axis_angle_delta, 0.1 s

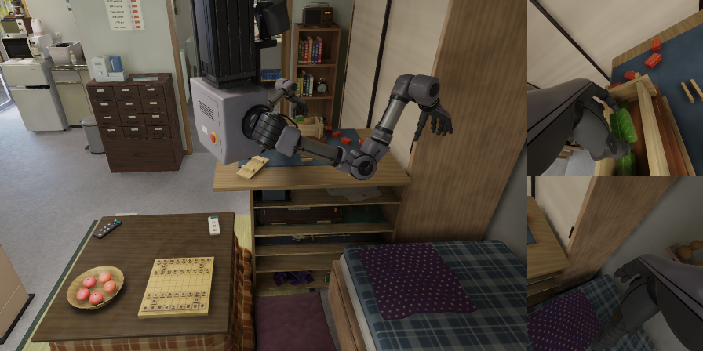R 593 -425 391, 0 0 -100, 100 0 0, 96, tips 15 -12 123, 26 105 124, 5 106 125, -16 106 122, -40 102 103. L 672 444 158, 0 0 -100, -99 12 0, 32, tips 15 -14 124, 23 -78 125, 5 -44 67, -12 -42 59, -28 -39 53. Base. Camera -506 -1074 914, 44 73 -52, 85 -52 -1

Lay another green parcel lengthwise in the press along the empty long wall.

right position: 0.0 0.0 0.0; thumb: 0.0 0.0 0.0
left position: 2.0 -1.6 0.1; rotation: 0.00 0.00 -1.00 8.7; gripper: 1.8; thumb: 0.1 -0.6 0.0; index: -0.1 0.5 -0.1; middle: 0.0 0.0 0.0; ring: 0.0 0.0 0.0; little: 0.0 0.0 0.0
base: 0.0 0.0 0.0
